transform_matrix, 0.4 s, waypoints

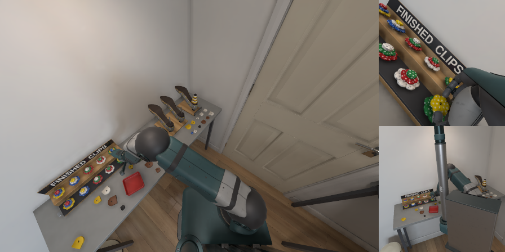R 340 621 30, 11 27 -96, 43 86 29, 18, tips 17 23 106, 17 70 108, 6 44 68. Base. Camera 15 174 802, 61 1 -79, 1 -100 0
matrix: -0.896 0.428 0.114 0.340 0.443 0.855 0.269 0.621 0.017 0.292 -0.956 0.030; gripper: 0.018; thumb: 0.017 0.023 0.106; index: 0.017 0.070 0.108; middle: 0.006 0.044 0.068
base: 0.000 0.000 0.000

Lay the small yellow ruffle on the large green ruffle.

matrix: -0.897 0.427 0.113 0.340 0.442 0.855 0.271 0.622 0.019 0.293 -0.956 0.025; gripper: 0.015; thumb: 0.016 0.024 0.106; index: 0.017 0.067 0.106; middle: 0.007 0.044 0.067
